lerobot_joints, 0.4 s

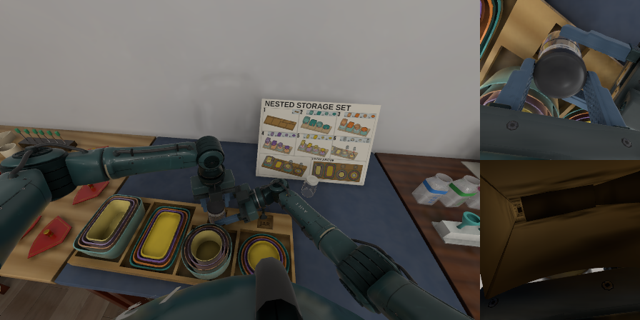R joints 38 -2 -44 43 -79 74 -103, 437 128 50, -31 90 -29, -94 -34 -3, 64. L joints 68 35 -87 100 71 -85 89, 436 130 91, -1 1 -100, 40 -91 -1, 54. Torso joints 420. Base. Head 8 43. Camera 111 11 593, 72 10 -68, 14 -99 0
{"right_j1.pos": 38.4, "right_j2.pos": -2.3, "right_j3.pos": -43.9, "right_j4.pos": 43.3, "right_j5.pos": -78.8, "right_j6.pos": 74.4, "right_j7.pos": -102.7, "right_grip.pos": 58, "left_j1.pos": 68.0, "left_j2.pos": 35.0, "left_j3.pos": -86.6, "left_j4.pos": 100.2, "left_j5.pos": 70.6, "left_j6.pos": -84.8, "left_j7.pos": 89.4, "left_grip.pos": 49, "t1.pos": 419.9, "forward.pos": 0.0, "left.pos": 0.0, "turn_left.pos": 0.0, "pan.pos": 7.8, "tilt.pos": 43.1}

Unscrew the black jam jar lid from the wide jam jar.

{"right_j1.pos": 38.5, "right_j2.pos": -1.3, "right_j3.pos": -43.7, "right_j4.pos": 44.2, "right_j5.pos": -78.5, "right_j6.pos": 75.1, "right_j7.pos": -102.3, "right_grip.pos": 57, "left_j1.pos": 69.4, "left_j2.pos": 35.4, "left_j3.pos": -85.6, "left_j4.pos": 101.5, "left_j5.pos": 72.1, "left_j6.pos": -86.6, "left_j7.pos": 89.3, "left_grip.pos": 40, "t1.pos": 420.0, "forward.pos": 0.0, "left.pos": -0.1, "turn_left.pos": 0.0, "pan.pos": 8.0, "tilt.pos": 43.1}
